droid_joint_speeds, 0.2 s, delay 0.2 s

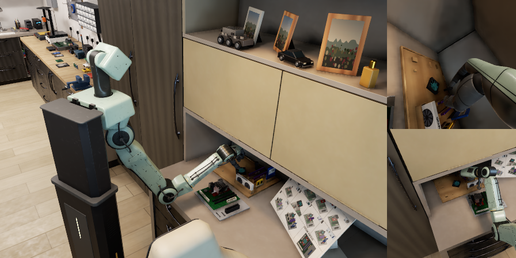R joints 35 22 100 34 -73 -59, 684 -269 128, 41 -23 -88, 87 40 30, 17, tips 20 31 148, 20 82 150, 8 52 89, -13 48 79. Torso joints 552. Base. Camera -702 -895 1148, 73 49 -47, 56 -83 1

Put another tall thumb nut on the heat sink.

[-0.16, 0.50, -0.92, -0.04, 0.35, -0.57, 0.85, 0.000, 0.000, 0.000, 0.000, 0.000, 0.000, 0.000, 0.000, 0.000, 0.000, 0.000, 0.000, 0.000, 0.000, 0.000, 0.00]
